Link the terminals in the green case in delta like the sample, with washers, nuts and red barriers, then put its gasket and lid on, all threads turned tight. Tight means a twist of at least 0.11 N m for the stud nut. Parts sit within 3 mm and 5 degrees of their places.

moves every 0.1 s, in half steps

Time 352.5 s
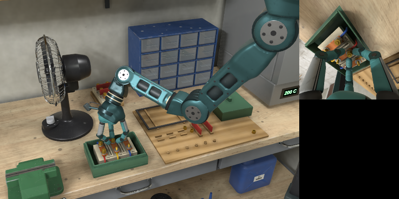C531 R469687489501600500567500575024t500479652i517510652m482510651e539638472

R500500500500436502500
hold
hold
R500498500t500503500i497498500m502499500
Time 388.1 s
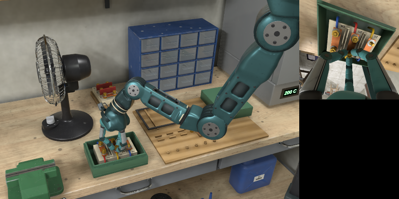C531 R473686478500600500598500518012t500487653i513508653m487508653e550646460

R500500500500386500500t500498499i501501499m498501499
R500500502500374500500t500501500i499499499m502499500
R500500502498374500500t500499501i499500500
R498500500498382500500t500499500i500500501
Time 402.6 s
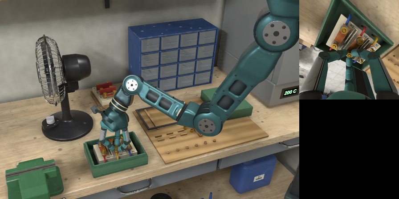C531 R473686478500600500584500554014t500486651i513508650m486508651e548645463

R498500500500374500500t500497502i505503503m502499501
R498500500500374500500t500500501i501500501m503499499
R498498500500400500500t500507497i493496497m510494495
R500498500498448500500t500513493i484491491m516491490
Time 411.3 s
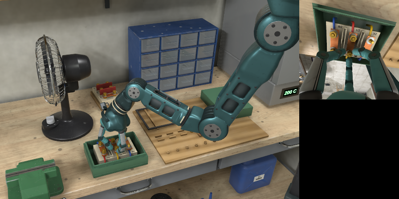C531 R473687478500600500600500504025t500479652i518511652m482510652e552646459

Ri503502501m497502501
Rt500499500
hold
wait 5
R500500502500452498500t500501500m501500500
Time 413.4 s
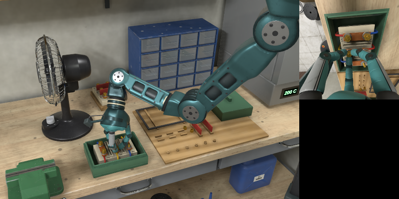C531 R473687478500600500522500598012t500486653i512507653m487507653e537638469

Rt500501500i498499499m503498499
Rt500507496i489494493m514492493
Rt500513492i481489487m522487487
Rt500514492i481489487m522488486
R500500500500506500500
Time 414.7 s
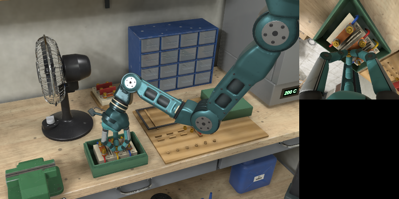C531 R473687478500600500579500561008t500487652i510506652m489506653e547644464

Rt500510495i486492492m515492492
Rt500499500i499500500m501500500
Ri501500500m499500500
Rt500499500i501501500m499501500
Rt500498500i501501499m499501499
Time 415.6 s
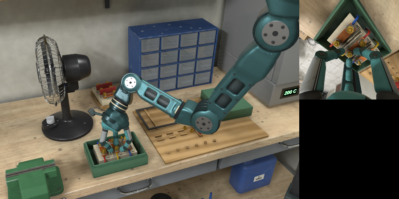C531 R473687478500600500579501561028t500478652i520511652m481511652e547644464

hold
Ri500500501
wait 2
R500490500
R500478500
R500466500
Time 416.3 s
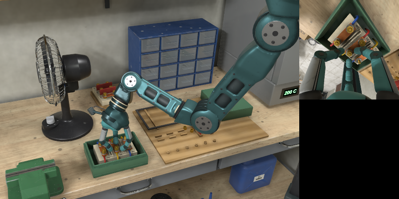C531 R473685478499600500579501561030t500477652i521512653m480512653e546643464

R500462500500500498500
R500466502
R500478500
hold
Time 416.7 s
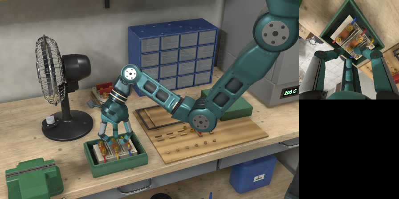C531 R473678478500600500579500561030t500477652i521512653m480512653e544643465

R500498500
hold
hold
Rt500503501i499500501m501500501
Rt500516501i499500504m501500504
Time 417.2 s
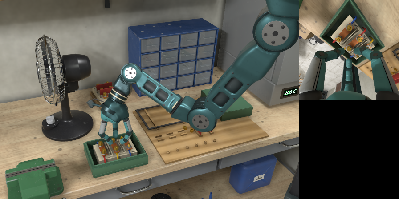C531 R473678478500600500579500561029t500479653i521512653m480512653e544642465

Rt500537495i496498506m504498506
Rt500549485i495497507m505497507
Rt500537485
hold
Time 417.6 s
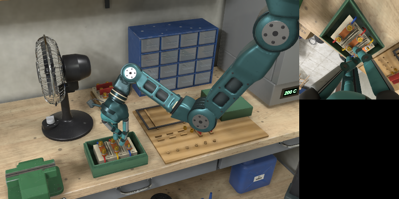C531 R473678478500600500579500561029t500528641i518510662m483510661e544642465

Ri497498500m503498500
Rt500501499i497498499m503498499
Rt500497502i495497492m505497492
Rt500480512i496498475m504498475
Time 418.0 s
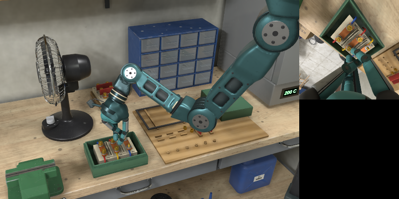C531 R473678478500600500579500561018t500529640i510506656m490506656e544642465

Rt500474513i503502459m497502459
Rt500479509i508505465m492505465
Rt500481509
Rt500489506i502501487m498501487
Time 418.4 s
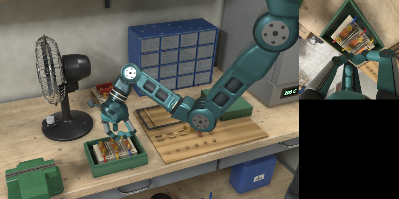C531 R473678478500600500579500561011t500506650i516509617m484509617e544642465

Rt500492503i502501494m498501494
Rt500494502
R506500503500502500500
R517500509
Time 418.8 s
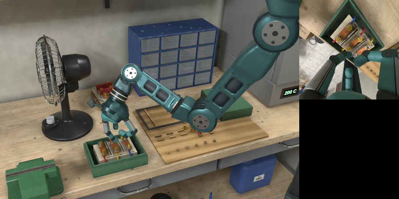C531 R474678479500600500580500560010t500500652i517510613m483510612e545643465

R537500523500506500500
R560500537500510500500
R583500549500514500500
R597500558500516500500
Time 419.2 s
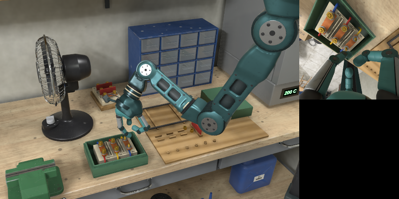C531 R487678487500600500584500554010t500500652i517510613m483510612e553646465

R603500563500518500500
R603500563500518498500
R601500562500518498500
R601500560500518498500
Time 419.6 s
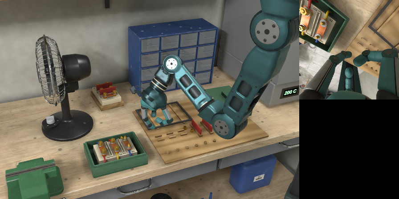C531 R508678499499600499590501543010t500500652i517510613m483510612e565649465

R603500563500518498500
R603500563500518498500
R601502562502518498500
R601502562502518498500
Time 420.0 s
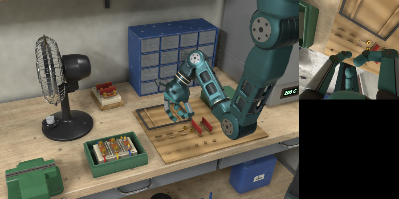C531 R529678512499600500595501531010t500500652i517510613m483510612e572650464

R595510559500516498500
R582520551500514498500
R562534539500512498500
R537544523500510498500
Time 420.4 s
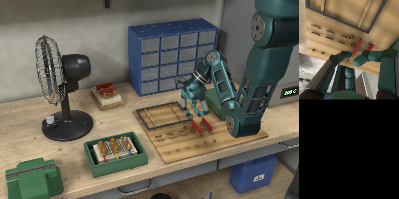C531 R545683521499600500598501521010t500500652i517510613m483510612e576650466

R516542511500506498500
R506530503
R500516500
hold
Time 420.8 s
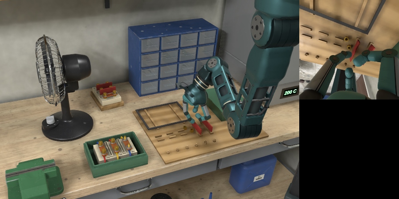C531 R546688522500600500598500520010t500500652i517510613m483510612e576650464

R500502500
hold
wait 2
R498506502
R498514502
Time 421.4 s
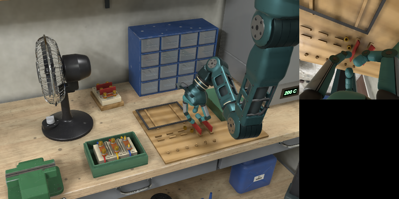C531 R546689522500600500598500520010t500500652i517510613m483510612e576650464

R500518502
R500518502
R500516502
R500514500
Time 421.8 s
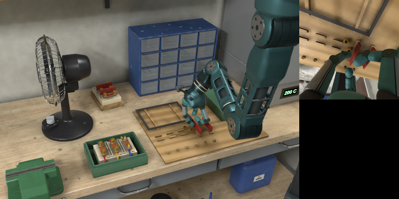C531 R546693522500600500598500520010t500500652i517510613m483510612e576650463

R500512500
R500512500
R500512500
R500512500
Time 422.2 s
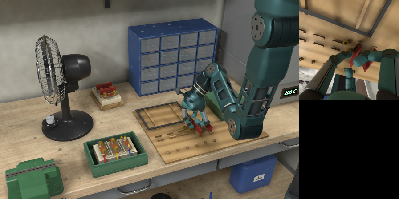C531 R546695522500600500598500520010t500500652i517510613m483510612e577650463

R500512500
R500510498
R497506491
R495506483
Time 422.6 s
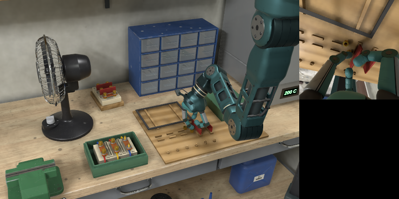C531 R545697522500600500598500520011t500502651i517510613m483510612e577650462

R490504474t500498502
R489504470t500497502
R489504470t500495503
R491504470
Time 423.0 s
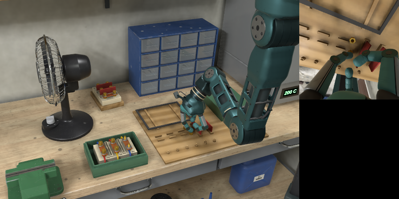C531 R544697517500600500598500520012t500503651i517510613m483510612e577651458

R491504472t500494504
R489504472t500494504
R489504472t500493504
R489504470
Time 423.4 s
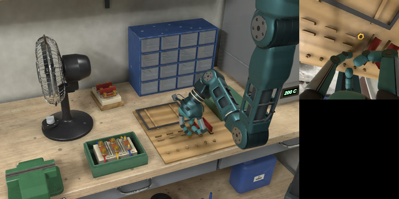C531 R541696512500600500598500520011t500502652i517510613m483510612e578651453

R491506472t500492504
R494504479
R496496487
R497486493
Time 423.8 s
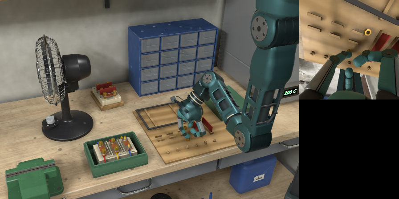C531 R540696508500600500598500520011t500499653i517510613m483510612e579651450

R498474498t500495502
R500466500t500502499
R500470500t500505498
R500480500t500505498
